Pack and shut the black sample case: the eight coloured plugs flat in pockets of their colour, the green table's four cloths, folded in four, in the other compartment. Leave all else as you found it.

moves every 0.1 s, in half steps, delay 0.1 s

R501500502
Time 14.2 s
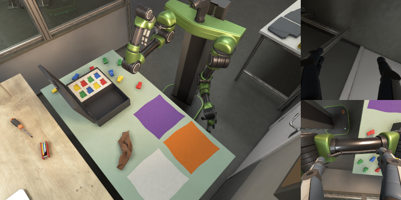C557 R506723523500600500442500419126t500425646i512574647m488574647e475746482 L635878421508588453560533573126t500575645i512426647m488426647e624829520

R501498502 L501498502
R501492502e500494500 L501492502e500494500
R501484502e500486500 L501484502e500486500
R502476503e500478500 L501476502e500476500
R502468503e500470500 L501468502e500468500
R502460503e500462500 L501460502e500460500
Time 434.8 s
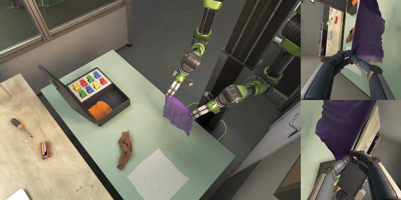C557 R534737416449561440494427431000t500496647i512507648m488507648e590720513 L566737381421557479545579542000t500506645i512494647m488494647e672720427

R511528507 L511528510499498498500
R513538506 L511538510
R508544502 L506544506498496497500
R501548497502500499500 L497546499498496497500
R489546490 L489546490498496497500
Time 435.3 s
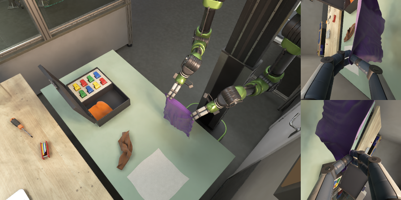C557 R536745416449561440494428431000t500496647i512507648m488507648e591720516 L567745382422558477546578542000t500506645i512494647m488494647e675720429

R483544484 L483544484498496497500
R479542480502500499500 L480542482500496496500
R478540478503500498500 L478538478500496496500
R476536479 L478538478500496496500
R475534478502500496500 L477536477500496496500
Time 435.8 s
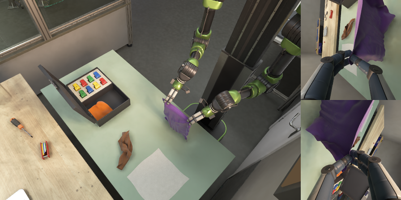C557 R532753413450563441493429430000t500496647i512507648m488507648e591720513 L564753378424560475547577543000t500506645i512494647m488494647e672720427

R475534478 L474534476
R473532474 L474532476500496496500
R473532474502500499500 L473530474
R473530474502500499500 L473530474500496496500
R471530475 L473530474
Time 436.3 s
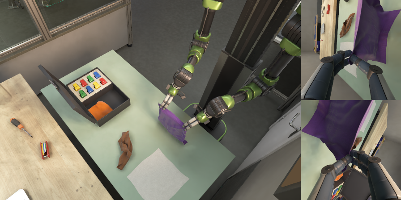C557 R526761407451564441492430429000t500496647i512507648m488507648e588721505 L557761373427562473548576544000t500506645i512494647m488494647e665721423

R471530475501500497500 L471530475500496496500
R471530475501500497500 L471530475
R473530474503500498500 L470528474500496496500
R470528474 L472528473
R469528472502500499500 L471528471500496496500
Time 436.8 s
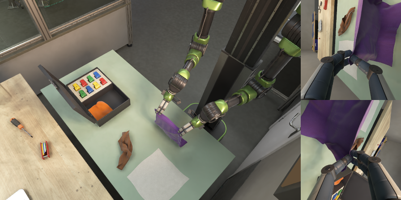C557 R520766402452566442491431429000t500496647i512507648m488507648e585721500 L552767368429564471549575545000t500506645i512494647m488494647e659721419

R469528472502500499500 L472528473
R471526471501500497500 L470526474
R470526474 L470526474500498496500
R470526474501500497500 L469526472500496496500
R470526474502500499500 L469526472
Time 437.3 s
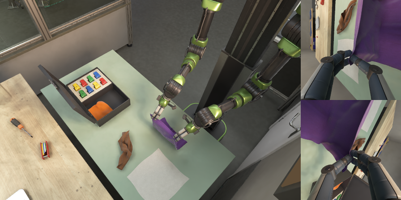C557 R513773396453567443490431428000t500496647i512507648m488507648e580720490 L545773361431566469550574546000t500506645i512494647m488494647e649720414

R470528474503500498500 L471528471501496497500
R469528472 L472528473501498497500
R470526474503500498500 L472526473500498496500
R475522478 L475522478
R480516482 L480516482
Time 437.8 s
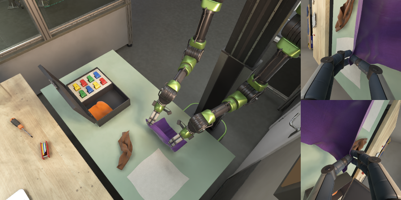C557 R507778390454569444489433427000t500496647i512507648m488507648e576719484 L539778356433567468551572547000t500506645i512494647m488494647e642718409

R489510490 L489508490
hold
hold
hold
hold
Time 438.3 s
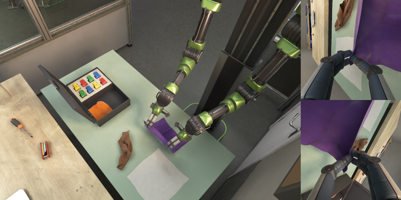C557 R505780389454569444489433426000t500496647i512507648m488507648e573718480 L537780354434568468551572547000t500506645i512494647m488494647e639717407

hold
R508500505 L505500504
R513502511 L512502509501498497500
R524504516501500497500 L524506516
R531506521 L531506521500496496500
R536508525 L536510525
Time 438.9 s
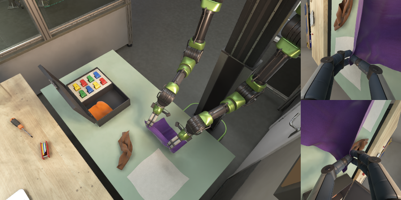C557 R507781389454569444489433426000t500496647i512507648m488507648e574718481 L538781355434568468552572547000t500506645i512494647m488494647e640718408

R536512525502500499500 L536512525498496497500
R536514525 L536514525
R535516523 L537516522
R537518522 L536518520
R535520523 L536520520
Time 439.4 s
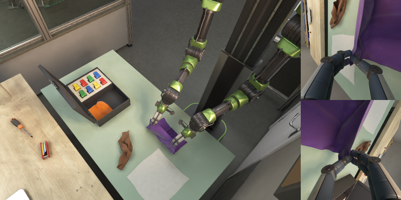C557 R514783394455570445488434426000t500496647i512507648m488507648e578719487 L545783359437569466552571548000t500506645i512494647m488494647e646719412

R534522521 L533520520
R534524521 L533524520
R533524520 L533524520
R534526521 L533526520
R533526520 L532526518
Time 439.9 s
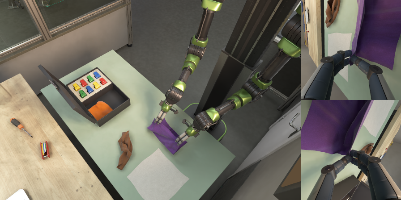C557 R521788398455570445488434426000t500496647i512507648m488507648e581720492 L552788363437570466552571548000t500506645i512494647m488494647e652720416

R533526520 L532526518
R531528521 L530528519
R530528519 L529528517
R529530517 L529530517
R529532517 L528530516
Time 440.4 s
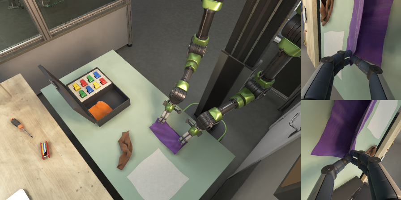C557 R527793402455570445488434426000t500496647i512507648m488507648e584721496 L558794367437569466552571548000t500506645i512494647m488494647e657721418

R526534517 L528534516
R524532516 L525534515
R521528515 L520530514
R514522512 L516522511
R510514508 L510514508
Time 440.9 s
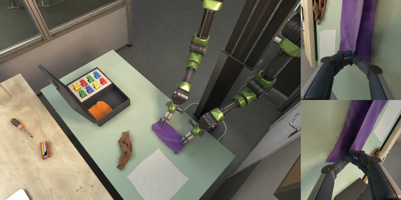C557 R532801405455570445488434426000t500496647i512507648m488507648e585721498 L563801370437569466552571548000t500506645i512494647m488494647e661721420

hold
hold
hold
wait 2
R507502508 L509502506
R512506512 L513506511
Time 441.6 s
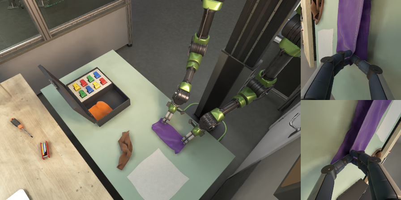C557 R533802406455570445488434426000t500496647i512507648m488507648e585721499 L564802370437569466552571548000t500506645i512494647m488494647e661721421

R512504509t500504497i500496497m500496497 L511504510t500496498i500503498m500504498
R507500503t500501498i500497498m500497498 L505498504t500500499i500500499m500500499
R502494496t500489499i500507499m500507499 L499494498t500512500i500489500m500490500
R501492495t500485499i500511499m500511499 L498492497t500513500i500488500m500488500
R503494498t500486500i500511500m500512500 L502494499t500511500
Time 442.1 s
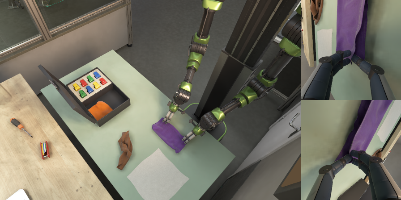C557 R534802406455570445488434426007t500488645i512511647m488511646e585721499 L565802371437569466552571548010t500514645i512487647m488487647e662721421

R509496506t500494500i500506500m500506500 L509494506t500504500i500495500m500495500
R515496517 L519496512i500499500m500499500
R520494525 L526494517
R523490530 L532490518
R525486529 L535486519
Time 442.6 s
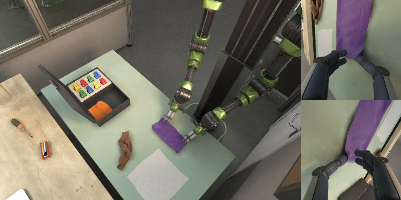C557 R537802408455570445488434426019t500481645i512517647m488517646e586721502 L568802373437570466552571548019t500518645i512483647m488483647e664721422

R520480514504494500500 L532482514499498498500
R519478496509486499500t500499500i500502500m500501500 L531480509498496497500t500501500i500499500m500499500
R519474477516476500500 L535476507497494495500
R523472465522468498500t500497500i500503500m500503500 L544472506494492494500t500502500i500498500m500498500
R527470460527464498500 L553468510494492494500t500501500m500499500
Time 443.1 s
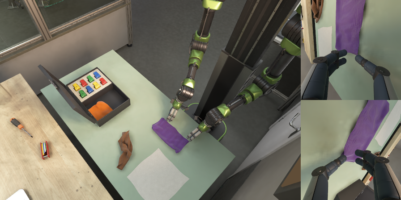C557 R541798409460574446494439421021t500481645i512519647m488518646e587721505 L574798375439570464552570548020t500519645i512482647m488482647e671720426

R530472461529462499500t500496500i500504500m500504500 L558466511493490492500t500502500i500498500m500498500
R533476461529462499500 L562466514493490492500t500501500
R532478464528462497500t500496500i500504500m500504500 L564466513493490492500t500502500m500498500
R533482466528462497500 L567468514493490492500t500501500i500499500
R534484468529462494500t500496500i500504500m500504500 L567468514493490492500t500502500i500498500m500498500
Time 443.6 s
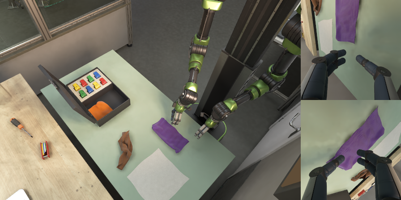C557 R547793401475584453516455412031t500475645i512523647m488523647e584721495 L586791376445572457553570548024t500521645i512480647m488480647e681718431

R536488471529462494500 L569470514
R537490473529462494500t500496500i500504500m500504500 L573470517500496496500t500502500i500498500m500498500
R537492476531462493500 L576472517
R539496476531462493500t500497500i500504500m500504500 L580470520t500502500i500498500m500498500
R539496479531464493500t500498500 L583472522502500499500t500501500
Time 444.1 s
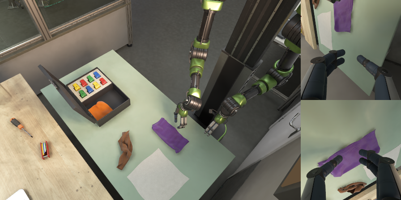C557 R555791395489594467538473412041t500471645i512528647m488528647e583719483 L601785379449573454554569549029t500524645i512478647m488477647e691714438

R540500481531464493500t500497500i500503500m500504500 L584472524501500497500t500502500i500498500m500498500
R539502483532464490500 L587474524
R537504484532466490500t500496500i500503500m500503500 L587474524501500497500t500502500i500498500m500498500
R535506488527472491500i500503500 L577478523
R528508492522478494500m500502500 L561482519502500499500
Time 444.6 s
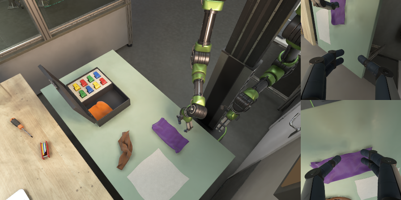C557 R563792391501599487558489420049t500466645i512532647m488532647e582715469 L618780383450574455555567550034t500526646i512475647m488475647e700707452

R517506497514486496500 L539488514
hold
hold
hold
hold
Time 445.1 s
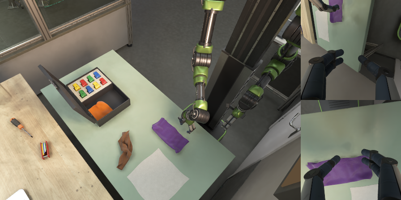C557 R565793391504600495565494424052t500465645i512534647m488534647e582712462 L625778385450574455555567550035t500527646i512475647m488474647e700702462

R501498502 B504498500
B514492499
B529485498
B540478496
B545476496
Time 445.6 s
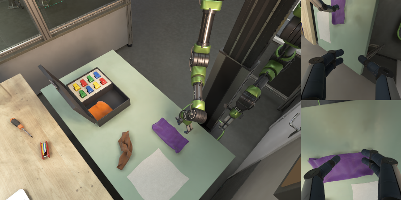C557 R559792389503600495564494424052t500465645i512534647m488534647e576712461 L618778384450574455554567550035t500527646i512475647m488474647e694702460

B541478496
B531484498
B515492499
hold
hold
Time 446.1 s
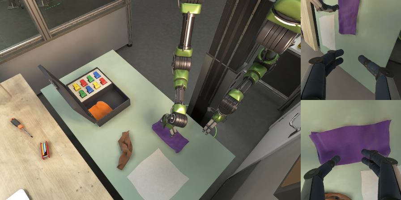C557 R537794385505600495563493423052t500465645i512534647m488534647e557713457 L596778378450575456556566550035t500527646i512475647m488474647e675702455

hold
hold
hold
hold
hold
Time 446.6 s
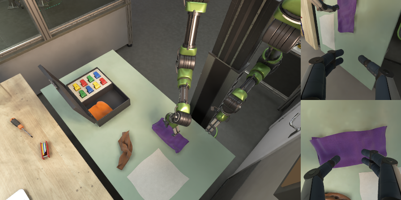C557 R540793385504600495564494423052t500465645i512534647m488534647e557712457 L599778379450574456555567550035t500527646i512475647m488474647e675702454

hold
hold
hold
hold
hold
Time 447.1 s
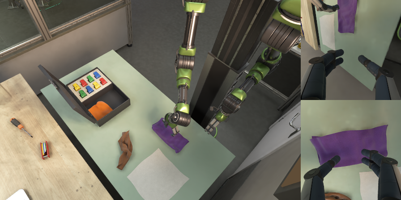C557 R540793385504600495564494423052t500465645i512534647m488534647e557713457 L599778379450574456555567550035t500527646i512475647m488474647e675702454

R500522496505494504500
R502540492509490506500
R503554493509490506500
R503554498
R504544502
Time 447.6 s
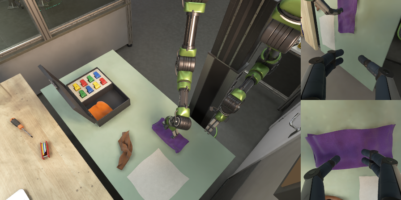C557 R539799384502600499567498426052t500465645i512534647m488534647e557710451 L598778379450574456556567550035t500527646i512475647m488474647e675702454

R502534503
R501522502
R499518503
R499512503
R501508502
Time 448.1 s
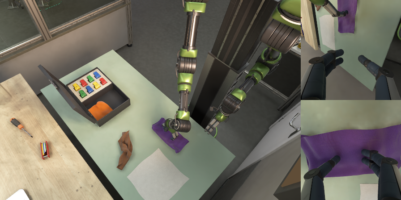C557 R540806384501600499567499426052t500465645i512534647m488534647e557707446 L598778379450574456555567550035t500527646i512475647m488474647e675702454

R501504502
hold
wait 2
Rt500503500i500498500m500498500
Rt500509499i500493499m500493499
Rt500515497i500488498m500489498
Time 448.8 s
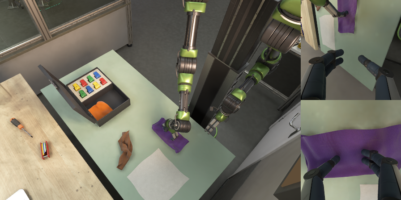C557 R540806384501600499567499426051t500465645i512533647m488533646e557706445 L598778379450574456555567550035t500527646i512475647m488474647e675702454

Rt500514497i500488498m500489498
Rt500508498i500493499m500493499
Rt500502500m500496500
Rt500499501i500499501m500499501
Rt500495502i500503501m500503501
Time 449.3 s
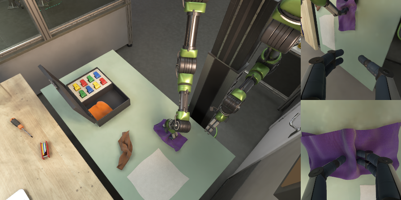C557 R540806384501600499567499426025t500479643i512521645m488521645e557706445 L598778379450574456555567550035t500527646i512475647m488474647e675702454

Rt500492503i500507502m500507502
Rt500491502i500508501m500508501
Rt500491502i500508501m500507501
Rt500492501i500506501m500505501
Rt500493501m500504501
Ri500503501
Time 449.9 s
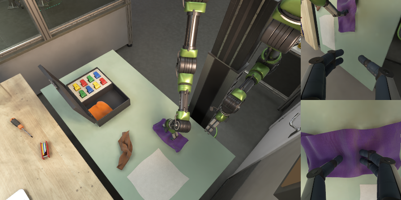C557 R540806384501600499567499426042t500471645i512529646m488529646e557706445 L599778379450574456555567550035t500527646i512475647m488474647e675702454

Rt500502500i500498500m500498500
Rt500510498i500493498m500493498
Rt500516496i500488497m500488497
Rt500515496i500488497m500488497
Rt500509498i500493499m500492499
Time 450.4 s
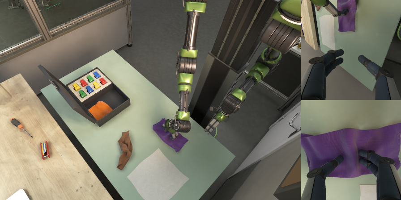C557 R540806384501600499567499426031t500477644i512524645m488524645e557706445 L598778379450574456555567550035t500527646i512475647m488474647e675702454

Rt500502501m500497501
Rt500499502i500500501
Rt500496502i500502501m500502501
Rt500493502i500505502m500505502
R499500503t500491502i500507502m500507502
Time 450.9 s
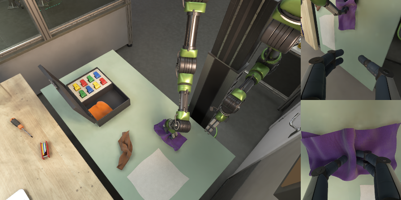C557 R540806384501600499567499426018t500483643i512519645m488518645e557706445 L598778379450574456555567550035t500527646i512475647m488474647e675702454

Rt500491502m500507501
Rt500492502i500505501m500506501
Ri500504501m500505501
Rt500501500i500499500m500499500
Rt500507499i500494499m500493499
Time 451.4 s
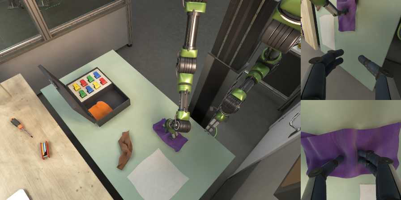C557 R540806384501600499567499426034t500475645i512525647m488525647e557706445 L599778379450574456555567550035t500527646i512475647m488474647e675702454

Rt500513496i500489497m500489497
Rt500513496i500489497m500489497
Rt500511496i500491497m500491497
Rt500505499i500495499m500495499
Rt500501501i500498501m500497501
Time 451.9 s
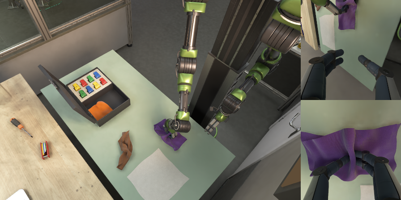C557 R540807384501600499567499426005t500490641i512512643m488512643e557706445 L598778379450574456555567550035t500527646i512475647m488474647e675702454

Rm500499501
Rt500501501i500498501m500498501
Rt500503500i500497500m500497500
Rt500502500m500498500
Rt500500501i500499500
Rt500498502i500501501m500501501
Rt500497501m500502501
Rt500497501i500502501
Rt500497501m500502501
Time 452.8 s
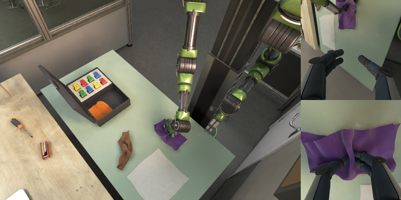C557 R540806384501600499567499426004t500490643i512510645m488510645e557706445 L598778379450574456555567550035t500527646i512475647m488474647e675702454

Ri500502501
Rt500501500i500499500m500499500
Rt500502500
hold
Rm500499500
Rt500501500i500499500m500499500
hold
Rm500499500
Rt500501500i500499500
Rm500499500
hold
Ri500498500
Rm500498500
Rt500501500
hold
Rt500502500
hold
R499500503
R499494503t500502499i500498499m500498499
R499488503497500499500
R499476503495500496500
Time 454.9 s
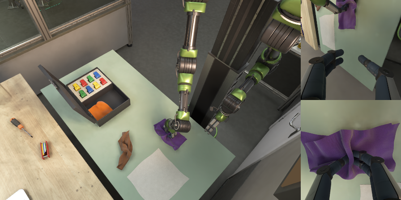C557 R540806384501600499567499426000t500491644i512509645m488508645e557707446 L598778379450574456555567550035t500527646i512475647m488474647e675702454

R499466503494500494500m500498500
R500460504493500492500
R500458504490500492500
R500458504490500492500i500498500
R499458503489500490500
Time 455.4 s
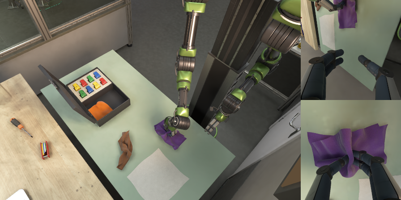C557 R540800384505600495567493426000t500491644i512508645m488508646e557711453 L598778379450574456555567550035t500527646i512475647m488474647e675702454

R499458503489500490500
R499460503489500490500
R499460503489500490500t500502499
R499460503489500490500
R498460504489500490500
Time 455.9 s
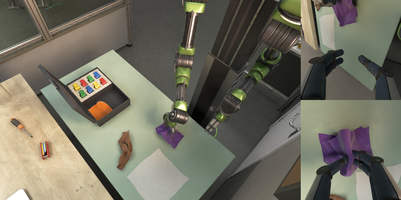C557 R540792384511599488566484427000t500491644i512508646m488508646e557714461 L598778379450574456555567550035t500527646i512475647m488474647e675702454

R498458504489500490500
R498458504489500490500
R497460502488500488500
R497460502489500490500
R497460502489500490500
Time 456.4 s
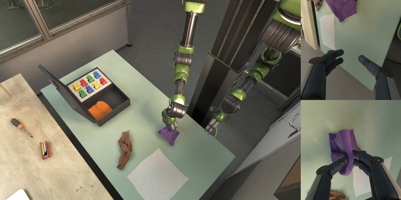C557 R539784384518596480565473429000t500491644i512508646m488508646e556716467 L598778379450574456555567550035t500527646i512475647m488474647e675702454

R495460503489500490500
R494460501488500491500
R496466500490500492500
R497472502491500494500
hold
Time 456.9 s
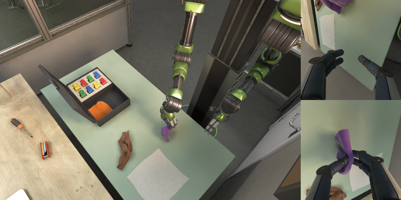C557 R538775384525593473563463431000t500492644i512508646m488508646e555718471 L598778379450574456555567550035t500527646i512475647m488474647e675702454

hold
hold
hold
hold
hold
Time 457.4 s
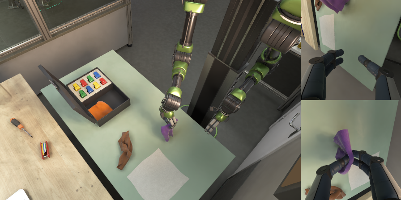C557 R538774384526592471562461432000t500492644i512508646m488508646e555718472 L598778379450574456555567550035t500527646i512475647m488474647e675702454

hold
hold
hold
hold
hold
